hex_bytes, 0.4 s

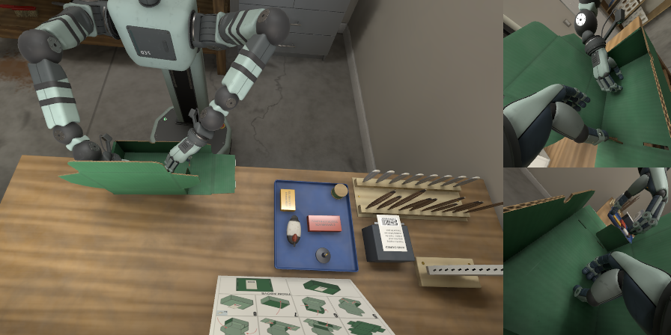R -321 854 337, 1 100 1, 99 0 -12, 25, tips 14 25 103, 17 63 104, 4 61 104, -10 66 102. L -181 767 351, -19 97 -16, 73 25 64, 58, tips 12 -4 105, 17 -74 105, 3 -74 105, -11 -75 102. Base. Camera 1687, 7 91 41, 100 -7 0

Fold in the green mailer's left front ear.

7FD8008118008008009587F677882480183780880182A80C8008008007E18FE7A57DF84C96B471800800800800800800800800800800800800800800800
